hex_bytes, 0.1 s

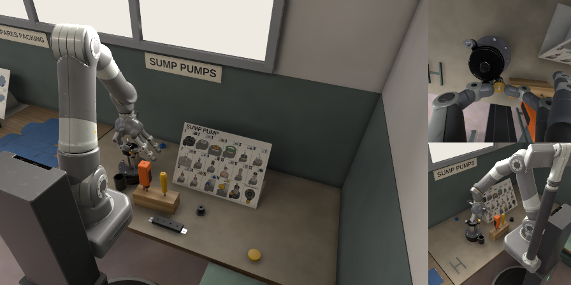R -330 833 1054, 0 100 0, 98 0 -21, 18, tips 0 -22 158, 30 112 167, 0 19 160, -30 112 167. Base. Camera 1029, 3 59 81, 100 -4 0

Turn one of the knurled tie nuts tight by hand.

8008008008018008A4FB48008008008008008008008008008007D5818800800800
